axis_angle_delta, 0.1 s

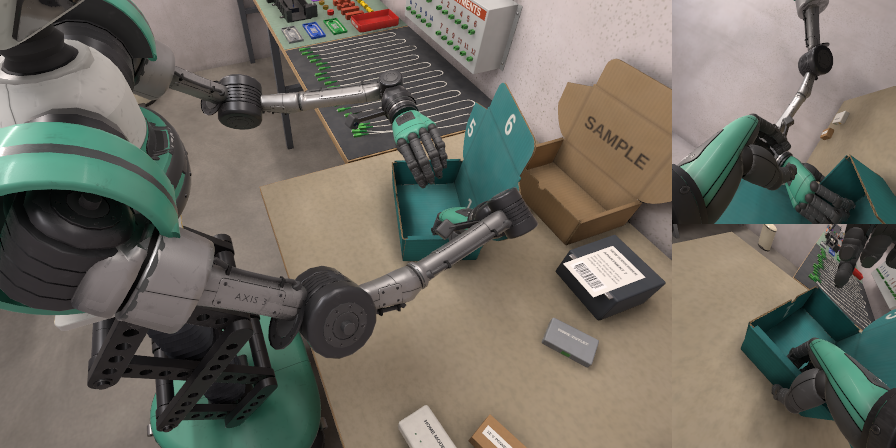R 545 -131 26, -8 -8 -99, 5 100 -8, 16, tips 17 33 123, 21 66 126, 5 61 123, -13 60 120, -27 62 109. L 512 -57 178, 13 -75 -65, 39 64 -66, 23, tips 15 -28 125, 21 -65 126, 4 -66 125, -13 -66 121, -27 -68 109. Base. Camera 189 -517 693, 20 62 -76, 94 -34 -4

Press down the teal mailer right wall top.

right position: 0.1 0.1 0.1; rotation: 0.60 -0.79 -0.11 0.8; gripper: 2.4; thumb: -0.2 -0.6 0.1; index: 0.0 0.1 0.0; middle: 0.0 0.4 0.2; ring: 0.0 0.6 0.1; little: 0.0 0.5 0.0
left position: 0.6 1.3 0.0; rotation: 0.21 0.15 -0.97 0.1; gripper: 2.3; thumb: 0.0 0.0 0.0; index: 0.0 0.0 0.0; middle: 0.0 0.0 0.0; ring: 0.0 0.0 0.0; little: 0.0 0.0 0.0
base: 0.0 0.0 0.0
